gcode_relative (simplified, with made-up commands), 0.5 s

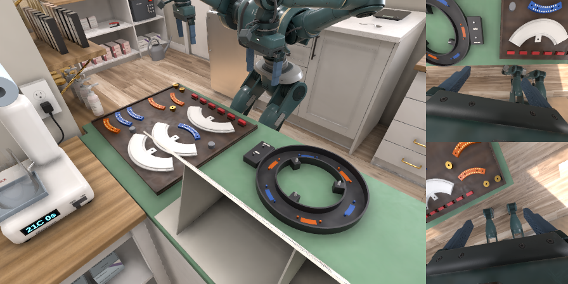R 415 -29 233, 0 0 -100, 0 -100 0, 110. L 375 421 227, 0 0 -100, 0 -100 0, 110. Base. Camera 836 958 559, -35 -67 -65, -86 50 -5

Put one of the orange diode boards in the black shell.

M100 (base) -0.9 74.4 -16.7
